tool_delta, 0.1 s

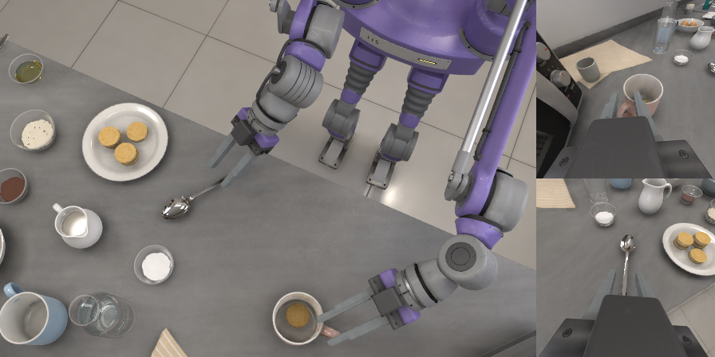R -105 896 333, -58 71 -40, -57 0 82, 36. L 86 841 42, -79 50 -36, -41 0 91, 28. Camera 951, -2 94 34, 100 2 0

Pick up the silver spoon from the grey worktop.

R499500501 L501501502500500500500
